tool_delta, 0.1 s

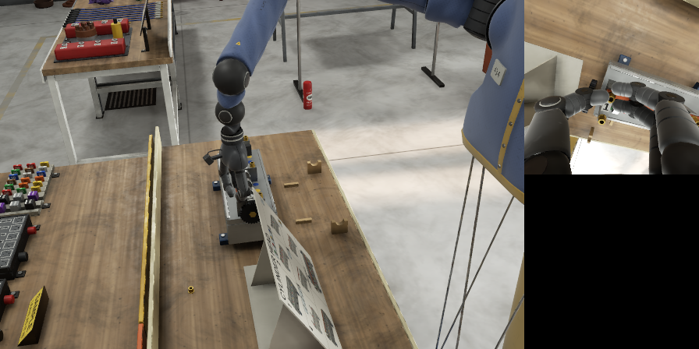R -118 904 1357, -1 100 0, -39 -1 92, 4, tips 0 -15 159, 15 9 159, -15 13 161. Base. Camera 1081, -3 52 85, 100 5 0

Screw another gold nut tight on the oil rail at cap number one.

R499504501500500548497t500508495i500497498m500493497 B500500500
